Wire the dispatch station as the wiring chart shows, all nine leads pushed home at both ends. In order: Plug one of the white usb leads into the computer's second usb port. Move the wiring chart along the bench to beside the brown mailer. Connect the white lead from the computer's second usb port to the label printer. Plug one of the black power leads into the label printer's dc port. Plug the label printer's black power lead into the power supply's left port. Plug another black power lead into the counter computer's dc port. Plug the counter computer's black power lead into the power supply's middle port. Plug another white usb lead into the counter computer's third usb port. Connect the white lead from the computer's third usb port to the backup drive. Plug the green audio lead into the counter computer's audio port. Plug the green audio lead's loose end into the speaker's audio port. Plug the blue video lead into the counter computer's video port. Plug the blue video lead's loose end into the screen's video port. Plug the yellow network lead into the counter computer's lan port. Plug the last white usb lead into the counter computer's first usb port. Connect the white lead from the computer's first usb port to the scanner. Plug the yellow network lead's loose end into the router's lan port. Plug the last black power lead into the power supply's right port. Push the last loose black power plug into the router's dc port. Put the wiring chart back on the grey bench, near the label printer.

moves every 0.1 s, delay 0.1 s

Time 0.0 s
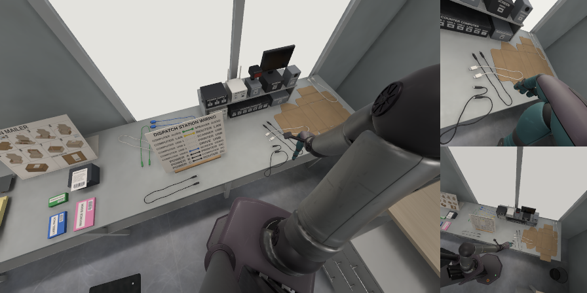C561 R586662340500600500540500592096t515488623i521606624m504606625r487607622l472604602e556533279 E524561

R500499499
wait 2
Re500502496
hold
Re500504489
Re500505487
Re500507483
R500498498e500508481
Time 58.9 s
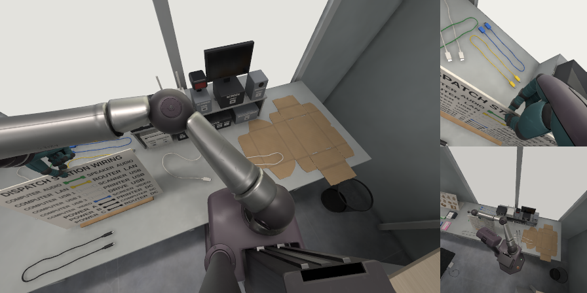C561 R381611287509597477464524590000t516538622i517551624m507545563r490542556l478542551e472563306 E494561

R542443475
R555452501
R566466520501500500500t504521491
R572479534t505523490i504478489
R575487541e576477535
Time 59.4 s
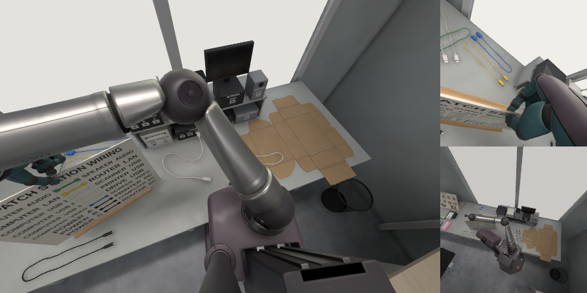C561 R399594283505599486464515592000t514538622i518550623m507545563r490543555l478542551e489549310 E494561

R576492544e579482532
R576494545e581488529
R576494544e582494526
R576494544
R577494543
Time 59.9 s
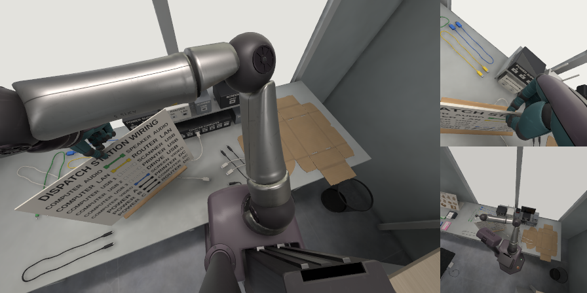C561 R426591300505599486464515592000t513538623i517550624m507545563r490543555l478542551e519545321 E494561

R577495542
R578495541500500500500e585516511
R578496541e586519505
R579496540500501500500t507524490e589518493
R580497539e585523489
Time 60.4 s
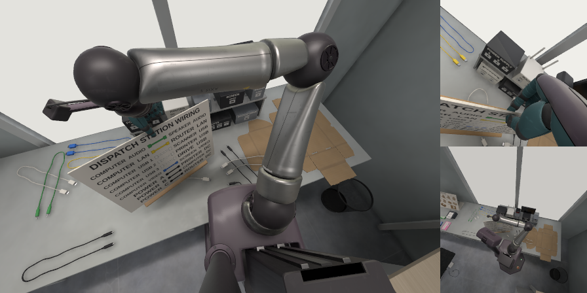C561 R455590316505599486464515592000t513538623i517550624m507545563r490543555l478542551e551551326 E494561

R580497539e584522478
R580498538500501499500e580527476
R580498536500502499500e577525465
R581498533500503499500e572527459
R582498530500504500500e567524448
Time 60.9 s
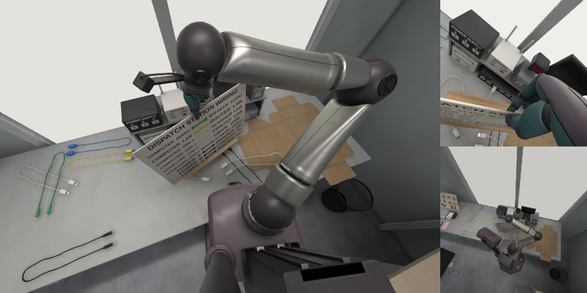C561 R487590332505599486466515593000t514538623i517550624m507545563r490543555l478542551e582560316 E494561

R583498527500506500500e561522441
R584498523500507500500e554521436
R585498519500508499500e546517430
R586497515500509499500e539520434
R586498512500510499500e532518432
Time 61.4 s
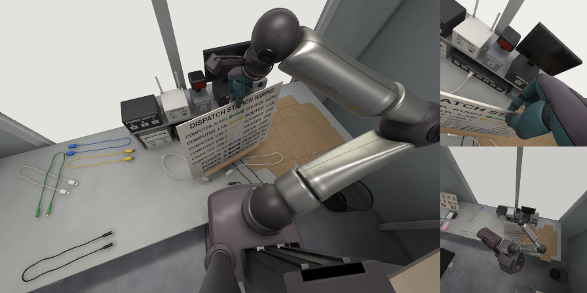C561 R516590341504599485473515595000t514538623i517550624m507545563r490543555l478542551e603569292 E494561

R586498510500512500500t508523489e525518435
R586498510500513499500e521519441
R587498510500516499500e516520450
R586499510500518499500e512519458
R587500510500523499500e508515463
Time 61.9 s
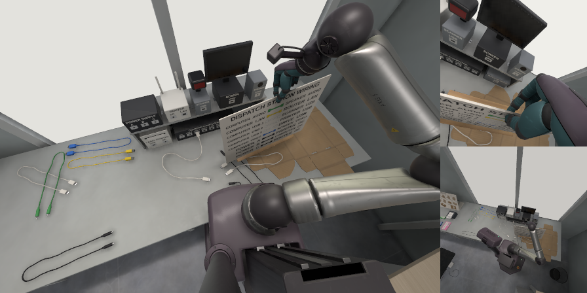C561 R548590346501599485489515598000t515538623i517550624m507545563r490543555l478542551e611577271 E494561

R586501511500526499500e505510466
R586502511500530499500
R586502511500534499500
R585504512500537499500
R583506514500539499500
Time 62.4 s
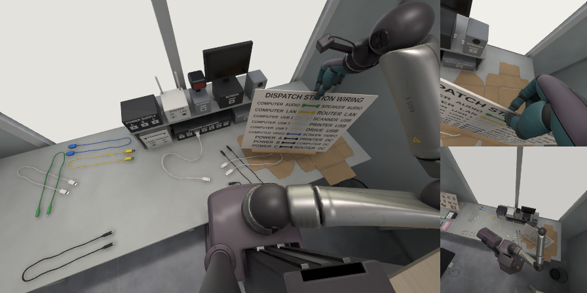C561 R581591350496599485524515596000t516538623i517550624m507545563r490543555l478542551e612579260 E494561

R576512517500540499500
R567521522500540499500
R550535530499538500500
R535547538497534502500
R531550543494526506500
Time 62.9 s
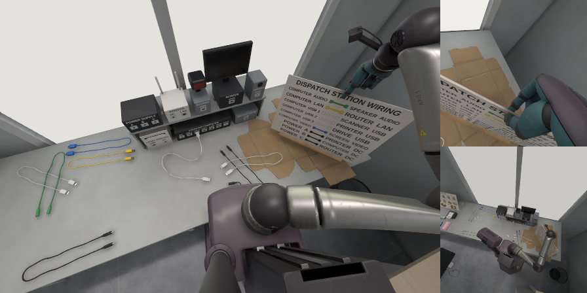C561 R608599358488599488568517571000t516537623i517550624m507545563r490543556l478542551e611577263 E494561

R534546544491518510500
R534535537491510511500
R529524528492504510500
R518513516495501507500
R508508508497500504500
